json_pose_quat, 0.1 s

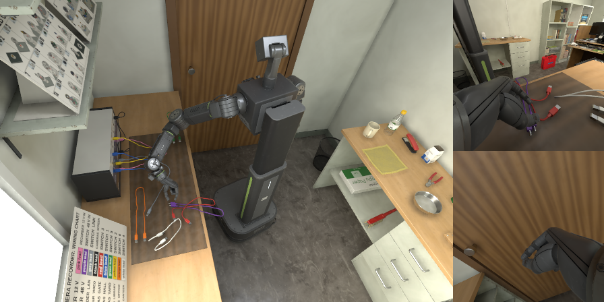R 500 -180 201, 56 74 -37, 76 -64 -11, 0, tips 10 36 103, 17 43 105, 5 36 58, -8 35 51, -18 33 46. L -65 594 74, -58 28 -77, 43 90 0, 12, tips 13 -22 104, 13 -57 106, 5 -36 62, -8 -34 55, -18 -33 50. Base. Camera -759 769 1282, 53 -37 -76, -49 -87 8
{"right": {"position": [0.500, -0.180, 0.201], "rotation": [0.278, -0.764, -0.320, -0.486], "gripper": 0.000, "thumb": [0.010, 0.036, 0.103], "index": [0.017, 0.043, 0.105], "middle": [0.005, 0.036, 0.058], "ring": [-0.008, 0.035, 0.051], "little": [-0.018, 0.033, 0.046]}, "left": {"position": [-0.065, 0.594, 0.074], "rotation": [0.333, -0.208, -0.917, -0.077], "gripper": 0.012, "thumb": [0.013, -0.022, 0.104], "index": [0.013, -0.057, 0.106], "middle": [0.005, -0.036, 0.062], "ring": [-0.008, -0.034, 0.055], "little": [-0.018, -0.033, 0.050]}, "base": [0.000, 0.000, 0.000]}

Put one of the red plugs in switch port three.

{"right": {"thumb": [0.012, 0.039, 0.102], "index": [0.016, 0.040, 0.104], "little": [-0.018, 0.033, 0.047]}, "left": {"position": [-0.073, 0.593, 0.056], "rotation": [0.334, -0.209, -0.916, -0.077], "index": [0.013, -0.057, 0.105], "ring": [-0.008, -0.034, 0.054], "little": [-0.017, -0.033, 0.050]}}
